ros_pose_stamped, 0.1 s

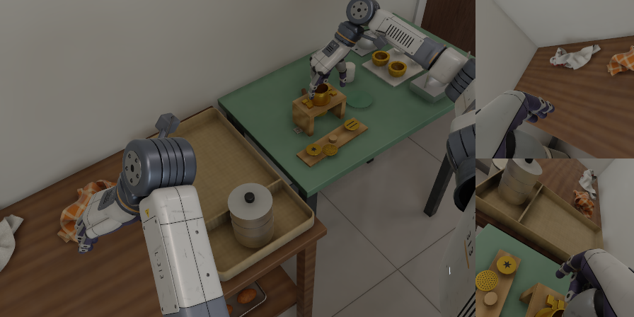R 310 -667 158, 0 0 -100, 85 53 0, 59, tips 16 -4 124, 15 96 125, 6 43 74, -10 40 66, -21 39 59. L 639 -58 370, 0 0 -100, -100 0 0, 96, tips 15 12 123, 21 -106 124, 4 -106 125, -13 -107 122, -28 -104 102. Base. Camera 355 284 965, 16 -64 -75, -99 -13 -10
right_pose: {position: {x: 0.3097, y: -0.6667, z: 0.1579}, orientation: {x: 0.483, y: 0.876, z: 0.001, w: 0.000}}
right_gripper: {position: 0.0590}
right_thumb: {thumb_x: 0.0155, thumb_y: -0.0045, thumb_z: 0.1243}
right_index: {index_x: 0.0151, index_y: 0.0956, index_z: 0.1249}
right_middle: {middle_x: 0.0061, middle_y: 0.0434, middle_z: 0.0740}
right_ring: {ring_x: -0.0096, ring_y: 0.0401, ring_z: 0.0660}
right_little: {little_x: -0.0213, little_y: 0.0387, little_z: 0.0594}
left_pose: {position: {x: 0.6394, y: -0.0578, z: 0.3699}, orientation: {x: 0.707, y: -0.707, z: -0.001, w: 0.000}}
left_gripper: {position: 0.0960}
left_thumb: {thumb_x: 0.0150, thumb_y: 0.0120, thumb_z: 0.1231}
left_index: {index_x: 0.0211, index_y: -0.1056, index_z: 0.1242}
left_middle: {middle_x: 0.0040, middle_y: -0.1062, middle_z: 0.1253}
left_ring: {ring_x: -0.0126, ring_y: -0.1069, ring_z: 0.1215}
left_little: {little_x: -0.0282, little_y: -0.1044, little_z: 0.1022}
base: {forward: 0.0000, left: 0.0000, turn_left: 0.000}

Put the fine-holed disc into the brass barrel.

right_pose: {position: {x: 0.3046, y: -0.6420, z: 0.1316}, orientation: {x: 0.611, y: 0.792, z: 0.001, w: 0.001}}
right_gripper: {position: 0.0420}
right_thumb: {thumb_x: 0.0150, thumb_y: 0.0078, thumb_z: 0.1175}
right_index: {index_x: 0.0152, index_y: 0.0822, index_z: 0.1138}
right_middle: {middle_x: 0.0061, middle_y: 0.0434, middle_z: 0.0739}
right_ring: {ring_x: -0.0097, ring_y: 0.0402, ring_z: 0.0653}
right_little: {little_x: -0.0209, little_y: 0.0388, little_z: 0.0588}
left_pose: {position: {x: 0.6385, y: -0.0574, z: 0.3704}, orientation: {x: 0.707, y: -0.707, z: 0.000, w: 0.000}}
base: {forward: 0.0002, left: 0.0001, turn_left: 0.000}
